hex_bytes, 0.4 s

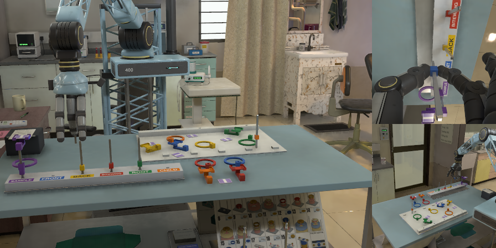R -346 356 1242, 2 100 -6, 16 -6 -99, 7, tips 0 -17 175, 30 94 176, 0 14 176, -30 94 176. Base. Camera 524, 0 27 96, 100 1 0

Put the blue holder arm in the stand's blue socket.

507972AB0800800800FFF800800800800800800800800800800800800800800800
